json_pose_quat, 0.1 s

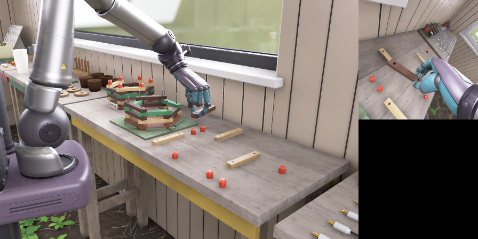R 501 90 114, 0 2 -100, 60 -80 -1, 15, tips 15 36 125, 22 67 126, 3 66 126, -10 40 66, -22 39 60. Base. Camera 91 -819 422, 34 88 -32, 93 -36 -1
{"arm": {"position": [0.501, 0.090, 0.114], "rotation": [0.009, -0.948, -0.319, -0.005], "gripper": 0.015, "thumb": [0.015, 0.036, 0.125], "index": [0.022, 0.067, 0.126], "middle": [0.003, 0.066, 0.126], "ring": [-0.010, 0.040, 0.066], "little": [-0.022, 0.039, 0.060]}, "base": [0.000, 0.000, 0.000]}

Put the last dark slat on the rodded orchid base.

{"arm": {"position": [0.488, 0.152, 0.128], "rotation": [0.012, -0.934, -0.356, -0.007], "gripper": 0.001, "thumb": [0.015, 0.049, 0.120], "index": [0.022, 0.062, 0.124], "middle": [0.003, 0.059, 0.123], "little": [-0.021, 0.039, 0.060]}}
